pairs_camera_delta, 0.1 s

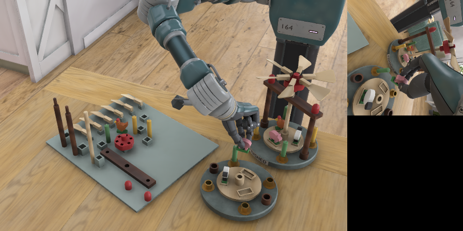R 176 63 1108, 33 84 42, 48 -54 70, 8, tips 15 35 124, 24 57 126, 6 58 125, -10 42 56, -22 42 51. Base. Camera 869, 0 -79 -62

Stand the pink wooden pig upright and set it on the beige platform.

position x=+12 y=+25 z=+3 rotation rx=+0.1 ry=+6.7 rz=+5.5 grip=-8 thumb thumb_x=+2 thumb_y=+14 thumb_z=-5 index index_x=-2 index_y=-8 index_z=-3 middle middle_x=+0 middle_y=-7 middle_z=-3 ring ring_x=+0 ring_y=+0 ring_z=+0 little little_x=+0 little_y=+0 little_z=+0 | base forward=+0 left=+0 turn_left=+0.0
